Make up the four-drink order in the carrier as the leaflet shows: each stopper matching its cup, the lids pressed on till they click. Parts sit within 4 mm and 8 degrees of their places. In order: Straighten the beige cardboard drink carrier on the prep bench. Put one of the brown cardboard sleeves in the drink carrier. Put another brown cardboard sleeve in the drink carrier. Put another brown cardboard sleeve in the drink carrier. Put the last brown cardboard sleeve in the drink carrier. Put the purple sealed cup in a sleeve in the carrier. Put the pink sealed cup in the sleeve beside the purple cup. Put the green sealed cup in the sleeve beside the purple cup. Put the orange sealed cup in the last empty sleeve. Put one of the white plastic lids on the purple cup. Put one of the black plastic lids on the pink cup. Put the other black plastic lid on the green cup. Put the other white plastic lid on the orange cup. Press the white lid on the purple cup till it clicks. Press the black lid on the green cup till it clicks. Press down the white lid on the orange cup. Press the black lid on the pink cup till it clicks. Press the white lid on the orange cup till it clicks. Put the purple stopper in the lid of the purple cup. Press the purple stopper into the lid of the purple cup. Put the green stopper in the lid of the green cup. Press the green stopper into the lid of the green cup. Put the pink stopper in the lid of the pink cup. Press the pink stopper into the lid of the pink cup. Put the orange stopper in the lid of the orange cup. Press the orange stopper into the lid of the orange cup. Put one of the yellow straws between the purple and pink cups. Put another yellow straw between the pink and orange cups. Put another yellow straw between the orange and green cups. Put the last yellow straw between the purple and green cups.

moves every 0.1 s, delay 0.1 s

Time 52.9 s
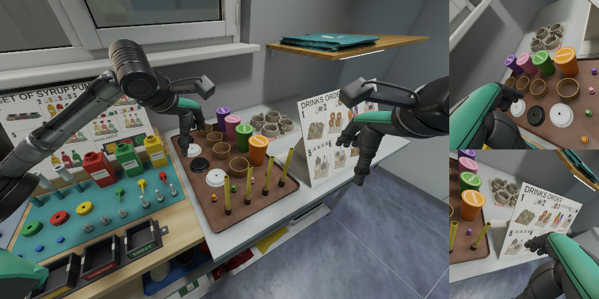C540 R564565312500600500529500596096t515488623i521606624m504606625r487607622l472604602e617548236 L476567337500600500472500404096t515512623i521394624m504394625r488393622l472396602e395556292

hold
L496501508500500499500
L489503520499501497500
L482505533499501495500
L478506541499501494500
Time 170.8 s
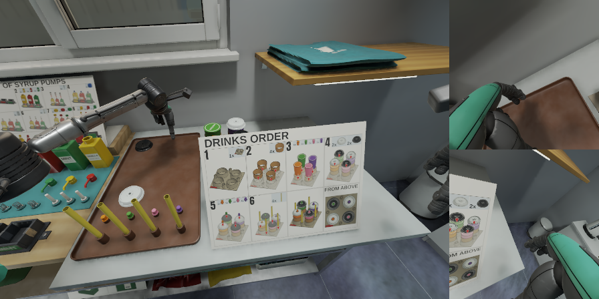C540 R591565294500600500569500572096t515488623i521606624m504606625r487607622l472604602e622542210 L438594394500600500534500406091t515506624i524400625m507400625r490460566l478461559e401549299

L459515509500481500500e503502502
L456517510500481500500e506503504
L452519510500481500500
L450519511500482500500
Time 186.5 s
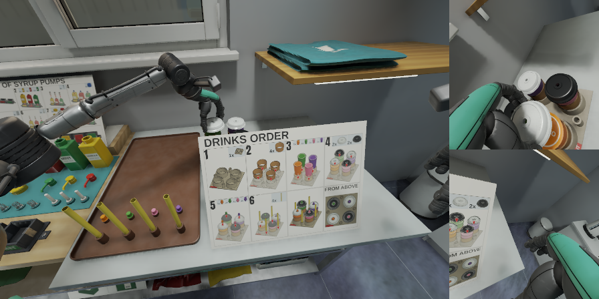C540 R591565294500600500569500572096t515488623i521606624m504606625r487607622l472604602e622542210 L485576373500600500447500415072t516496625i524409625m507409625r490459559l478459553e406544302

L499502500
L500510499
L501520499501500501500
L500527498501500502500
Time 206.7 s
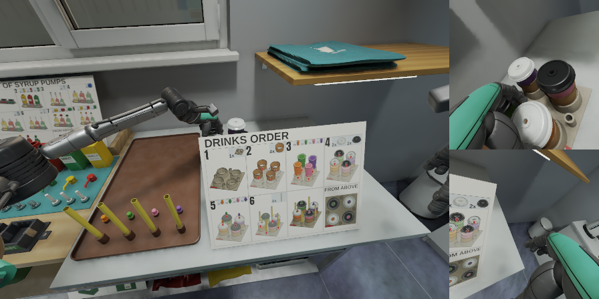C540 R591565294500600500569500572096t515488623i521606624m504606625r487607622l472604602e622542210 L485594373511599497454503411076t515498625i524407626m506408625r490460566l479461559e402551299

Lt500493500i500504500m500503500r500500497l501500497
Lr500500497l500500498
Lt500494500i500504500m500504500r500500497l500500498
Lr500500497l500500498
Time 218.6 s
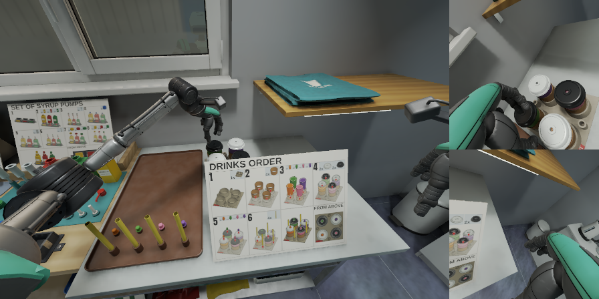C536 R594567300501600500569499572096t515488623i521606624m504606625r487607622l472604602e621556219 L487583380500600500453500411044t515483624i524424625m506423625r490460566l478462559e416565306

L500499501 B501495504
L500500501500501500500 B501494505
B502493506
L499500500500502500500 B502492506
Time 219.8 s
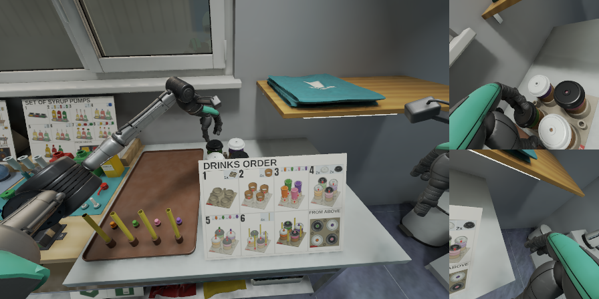C536 R594567300501600500569499572096t515488623i521606624m504606625r487607622l472604602e620556219 L486583381500600500448500415044t515483624i524424625m506423625r490460566l478462559e416564306

L499500501500503500500 B504485513
L498500502500503500500 B504484513
L498500503500502500500 B504483513
L499499502500502500500 B504483513
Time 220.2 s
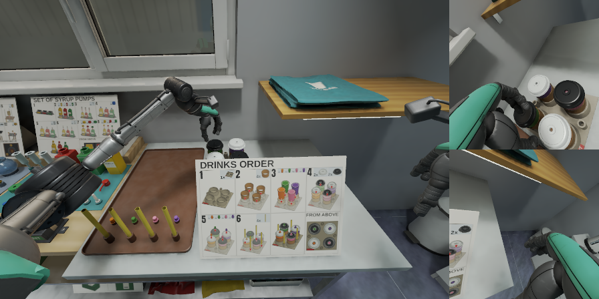C536 R594567300501600500569499572096t515488623i521606624m504606625r487607622l472604602e620556219 L485583382500600500444500417044t515483624i524424625m506423625r490460566l478462559e415564306

L500499501500503500500 B504483514
L498500501500503500500 B504483514
L498500502500503500500 B504482514
L498500502500503500500 B504482514
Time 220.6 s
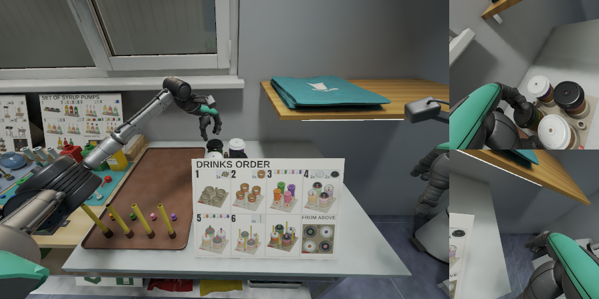C536 R594567300501600500569499572096t515488623i521606624m504606625r487607622l472604602e620556219 L485583383500600500441500419044t515483624i524424625m506423625r490460566l478462559e415564306

L499499502500503500500 B505482514
L499499501500503500500 B505483514
L498500502500503500500 B504483514
L498500502500503500500 B504483514
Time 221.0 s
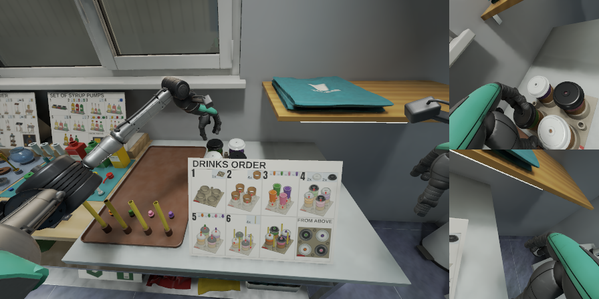C536 R593567300501600500569499572096t515488623i521606624m504606625r487607622l472604602e620556219 L484583384500600500438500422044t515483624i524424625m506423625r490460566l478462559e416564306

L498499501500502500500 B504483514
L499499501500502500500 B504484513
L499500502500503500500 B504484513
L498500502 B504485512
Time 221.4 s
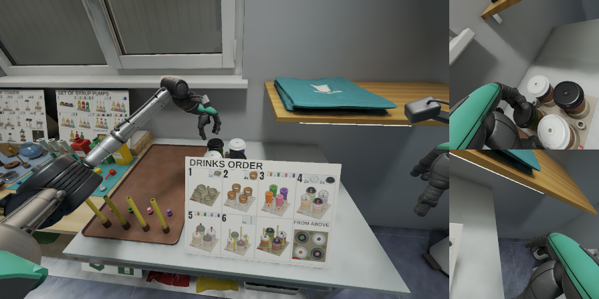C536 R594567300501600500569499572096t515488623i521606624m504606625r487607622l472604602e620556219 L484583384500600500435500424044t515483624i524424625m506423625r490460566l478462559e416564307

L498500502500502500500 B503485512
L499500502500502500500 B503486511
L499499501500502500500 B503487510
L499499501500502500500 B503488509
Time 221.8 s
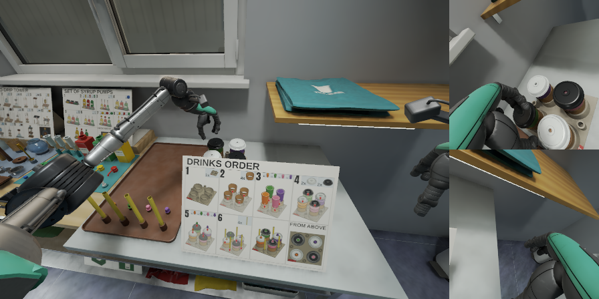C536 R594567300501600500569499572096t515488623i521606624m504606625r487607622l472604602e620556219 L483583385500600500433500426044t515483624i524424625m506423625r490460566l478462559e417563307

L499500501500502500500 B503489509
L499500501500502500500 B503489509
L499500501 B502490508
L499500501500501500500 B502491507
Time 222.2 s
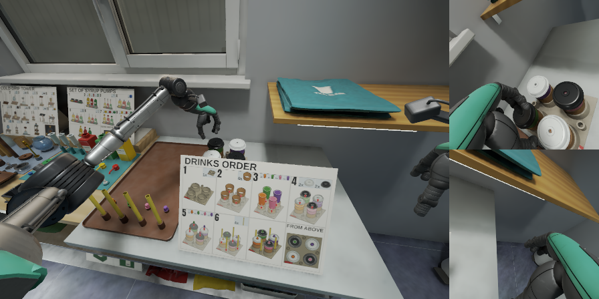C536 R594567300501600500569499572096t515488623i521606624m504606625r487607622l472604602e621556219 L483583386500600500431500428044t515483624i524424625m506423625r490460566l478462559e417563307

L499499500500501500500 B502493506
B501494505
L499500501500501500500 B501495504
B501496503
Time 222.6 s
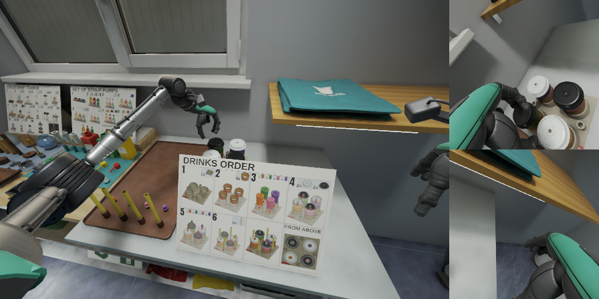C536 R594567300501600500569499572096t515488623i521606624m504606625r487607622l472604602e621556219 L483583386500600500430500429044t515483624i524424625m506423625r490460566l478462559e417563307

L500499500
B500499501
hold
hold
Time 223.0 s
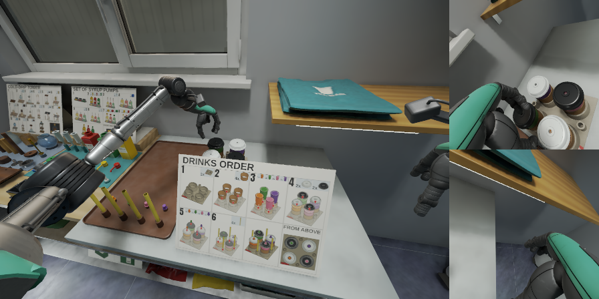C536 R594567300501600500569499572096t515488623i521606624m504606625r487607622l472604602e621556219 L483583386500600500429500429044t515483624i524424625m506423625r490460566l478462559e417563307

hold
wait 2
L500499500e494490501
Le489483501
L500498500e488480500
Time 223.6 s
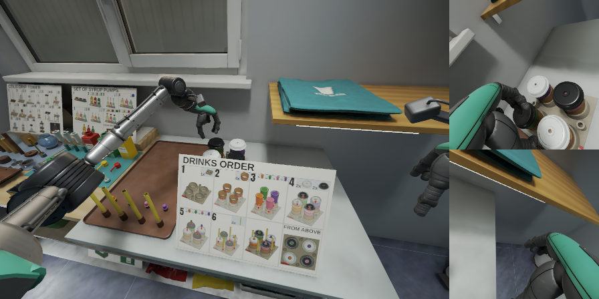C536 R594567300501600500569499572096t515488623i521606624m504606625r487607622l472604602e621556219 L483583386500600500429500429044t515483624i524424625m506423625r490460566l478462559e417562307

Le491482500
Le493484500
hold
hold
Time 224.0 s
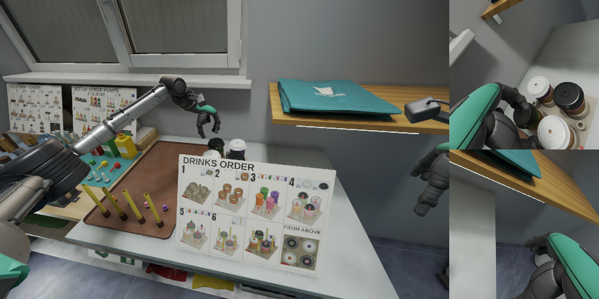C536 R594567300501600500569499572096t515488623i521606624m504606625r487607622l472604602e621556219 L483583386500600500430500429044t515483624i524424625m506423625r490460566l478462559e413554307

hold
L486507494500501500500t500497501i500504500m500503500
L472515487500503501500t500496500i500505500m500505500
L460523481500506501500t500496500i500505500
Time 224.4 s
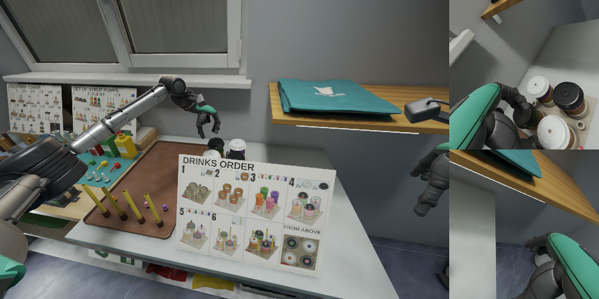C536 R593568300501600500569499572096t515488623i521606624m504606625r487607622l472604602e621556219 L481584385500600500429499429043t515482624i524425626m506424625r490460566l478462559e411554306

L457525476499509502500t500496500i500505500m500505500
L458528472499512503500t500496500i500504500m500505500e466500473
L462530470498514503500i500503500e469497473
L465531468498514503500t500498500i500502500m500501500l501499500
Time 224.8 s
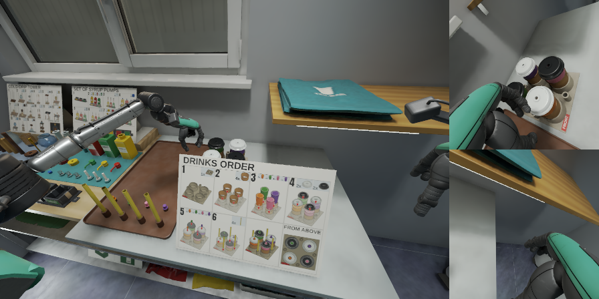C536 R594567300501600500569499572096t515488623i521606624m504606625r487607622l472604602e621556219 L464594376497600499421497438031t515477624i524431626m506430625r490460566l478462559e397556296

L467532465498514503500t501487497i499507498m500506498r500500498l501499499
L470532463498514503500t500499500i500501500m500501500r500500501l500499500
L473533461498514503500t500492498i500504499m500505499r500500499l500500499
L476534459498512503500t499505501i501496501m500497501r500500501l500500501
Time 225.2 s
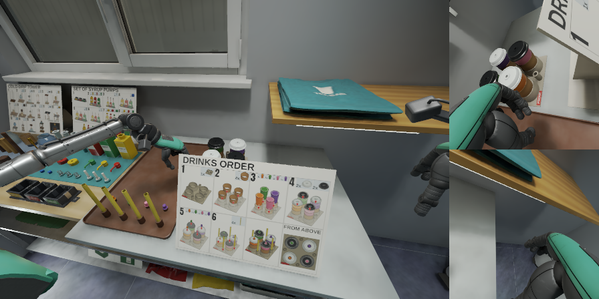C536 R594567300501600500569499572096t515488623i521606624m504606625r487607622l472604602e621556219 L450607362492600498411492455018t516469623i523436625m506435624r490460565l479461559e386554285

L480533459498510502500
L484531463498506501500m500497501
L488528470499503501500t500502501i500499500
L493518482
